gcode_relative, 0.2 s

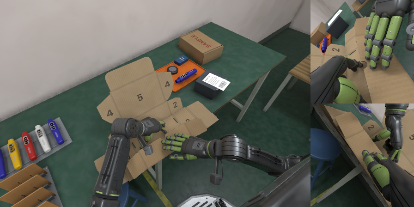R 312 5 754, 11 4 -99, 83 54 11, 32, tips 55 104 74, 27 143 97, 7 158 96, -17 148 94, -40 123 85. L 454 75 765, 6 -2 -100, -17 99 -3, 96, tips 15 16 121, 24 -106 124, 1 -108 125, -10 -40 66, -22 -39 59. Base. Camera 117 237 1445, 56 -30 -77, -50 -87 -3

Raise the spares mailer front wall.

T1 G91 G1 X0.0 Y0.0 Z0.0 A0.0 B0.0 C0.0 S28.0
T1 M100 (middle) -1.9 -0.7 0.6
T1 M100 (ring) -0.9 -1.2 1.6
T2 G91 G1 X0.3 Y0.2 Z-0.2
T2 M100 (thumb) 0.3 -2.6 1.2
T2 M100 (middle) 1.1 1.0 -0.1
